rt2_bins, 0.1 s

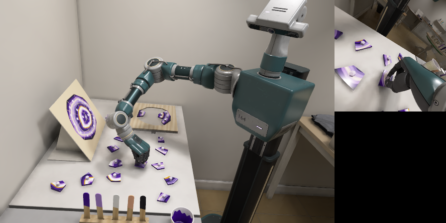R 383 -282 832, -1 0 -100, -65 76 0, 0, tips 15 36 124, 16 59 125, 7 43 69, -10 40 61, -21 40 55. Base. Camera 805 391 1512, -55 -69 -47, -81 58 10

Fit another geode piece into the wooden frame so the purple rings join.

0 126 127 139 128 127 124 253 128 128 128 128 128 128 128 128 128 128 128 128 127 128 127 128 128 128
